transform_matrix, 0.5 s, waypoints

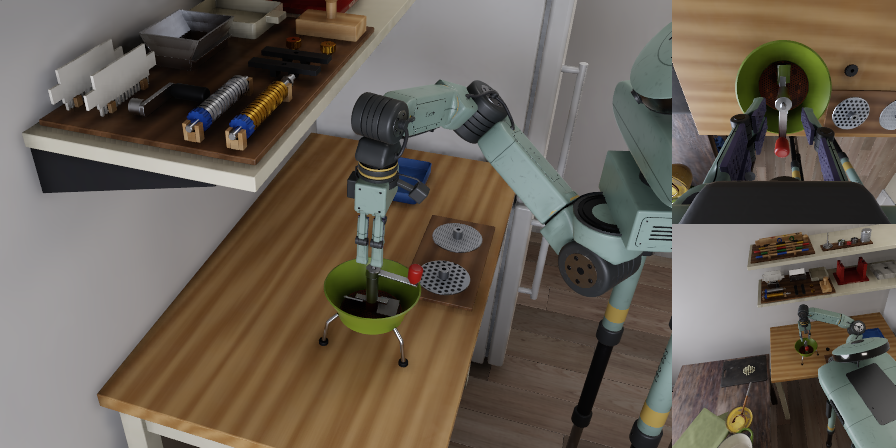R 639 75 217, 0 0 -100, -25 -97 0, 44. Base. Camera 638 1049 945, 6 -82 -57, -100 -7 0
matrix: 0.968 -0.253 0.002 0.639 -0.253 -0.968 -0.004 0.075 0.003 0.003 -1.000 0.217; gripper: 0.044
base: 0.000 0.000 0.000

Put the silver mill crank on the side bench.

matrix: 0.967 -0.253 0.002 0.639 -0.253 -0.967 -0.003 0.075 0.003 0.002 -1.000 0.176
